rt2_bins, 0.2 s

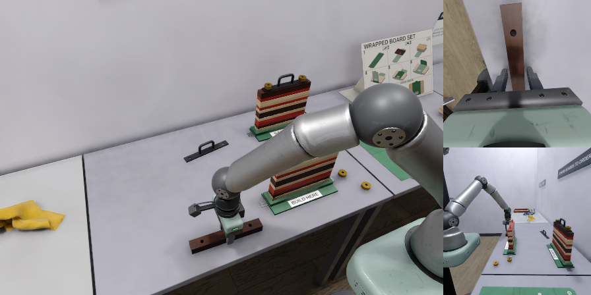R 340 447 28, 0 0 -100, 100 -4 0, 41. Camera -69 631 777, 68 -28 -68, -39 -92 -1

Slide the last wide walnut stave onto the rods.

0 128 128 128 128 128 128 255
